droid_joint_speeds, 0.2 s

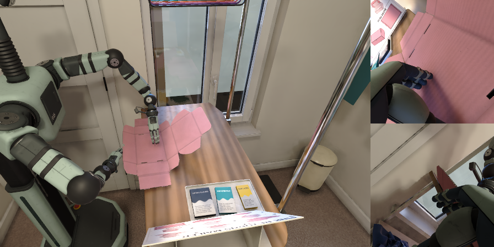R joints 71 40 39 116 -32 8 -129, 318 -8 843, 16 45 -88, 26 84 48, 81, tips 12 -10 103, 18 89 104, 3 90 105, -10 89 103. L joints 104 4 -5 77 -46 -21 -76, 507 112 875, 3 -2 -100, -2 100 -2, 81, tips 14 10 103, 17 -88 105, 0 -90 105, -11 -90 102. Torso joints 809. Base. Camera 491 -814 1661, 17 78 -60, 98 -20 1

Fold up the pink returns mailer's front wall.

[0.93, 0.04, -0.10, 0.17, 0.98, -0.30, 0.53, 0.00, 0.000, 0.000, 0.000, 0.000, 0.000, 0.000, 0.000, 0.000, 0.000, 0.002, 0.008, -0.005, 0.00, 0.00, 0.00, 0.00, 0.00, 0.00, 0.00, 0.00, -0.001, -0.010, -0.001, 0.000, 0.000, 0.000, 0.000, 0.000, 0.000, 0.000, 0.000, 0.000, 0.002, 0.000, 0.000, 0.00]
